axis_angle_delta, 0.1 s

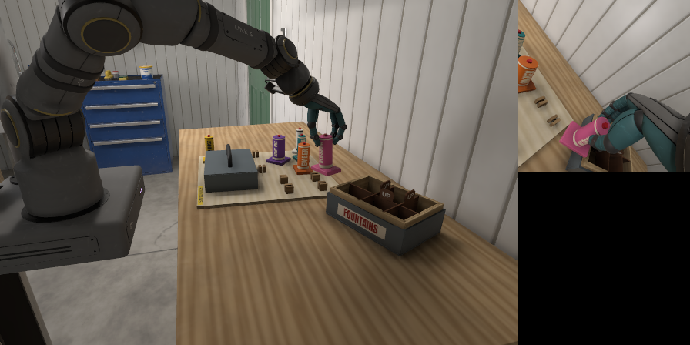R 602 24 163, 9 -3 -100, 99 11 8, 25, tips 13 21 104, 17 59 105, 3 58 105. Base. Camera 309 -610 370, 20 90 -39, 98 -22 -1

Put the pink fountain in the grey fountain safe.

position: 2.5 -6.1 -0.1; rotation: -0.17 -0.28 0.94 3.4; gripper: 1.0; thumb: 0.1 0.5 -0.1; index: 0.0 -0.4 -0.1; middle: 0.0 -0.2 -0.1
base: 0.0 0.0 0.0
